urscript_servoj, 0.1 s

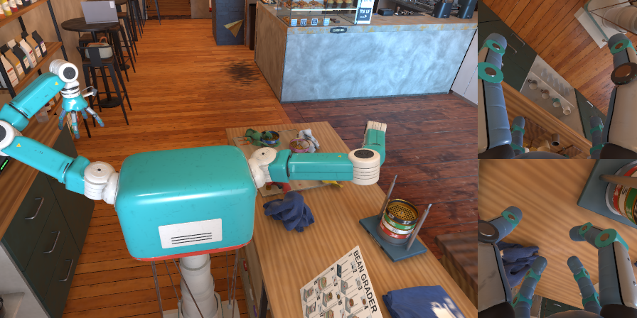R joints 95 139 -108 92 -78 85 -16, 129 -726 244, -1 0 -100, -96 28 1, 69, tips 0 -56 123, 27 0 123, 0 26 124, -27 0 124. L joints 103 92 -61 108 -57 115 -42, 332 374 462, 0 0 -100, 0 -100 0, 126, tips 0 73 123, 73 0 123, 0 -73 123, -73 0 123. Torso joints 537. Base. Camera -798 -12 1073, 79 -16 -59, -18 -98 2
servoj([1.6566, 2.4273, -1.8871, 1.5971, -1.3635, 1.4838, -0.2803]) # right
rq_move(116) # right
set_thumb([0.000, -0.056, 0.123]) # right
set_index([0.027, 0.000, 0.123]) # right
set_middle([0.000, 0.026, 0.124]) # right
set_ring([-0.027, 0.000, 0.124]) # right
servoj([1.7916, 1.6060, -1.0697, 1.8825, -0.9971, 2.0043, -0.7370]) # left
rq_move(0) # left
set_thumb([0.000, 0.073, 0.123]) # left
set_index([0.073, 0.000, 0.123]) # left
set_middle([0.000, -0.073, 0.123]) # left
set_ring([-0.073, 0.000, 0.123]) # left
set_torso([0.537])
set_base([0.000, 0.000, 0.0000])

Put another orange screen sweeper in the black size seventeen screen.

servoj([1.6697, 2.3709, -1.9179, 1.7107, -1.3687, 1.4249, -0.2174]) # right
rq_move(142) # right
set_thumb([0.000, -0.045, 0.123]) # right
set_index([0.024, 0.000, 0.123]) # right
set_middle([0.000, 0.024, 0.123]) # right
set_ring([-0.025, 0.000, 0.123]) # right
servoj([1.7909, 1.6069, -1.0697, 1.8838, -0.9968, 2.0033, -0.7369]) # left
set_base([0.000, 0.000, 0.0002])
